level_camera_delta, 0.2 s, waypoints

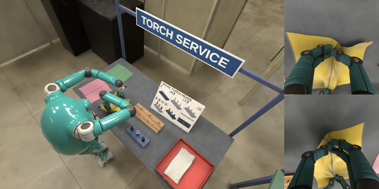R -327 1285 749, -1 100 2, -70 -2 71, 0, tips 0 -5 142, 12 6 145, -12 0 142. L -208 1300 877, -1 100 0, 77 0 -63, 0, tips 0 5 141, 12 -7 144, -12 -8 144. Base. Camera 2166, 0 82 58, 100 0 0

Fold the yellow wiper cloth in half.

Rt500516490i500484493m500492495 L500501500t500485492i500513494m500513494 B500500500
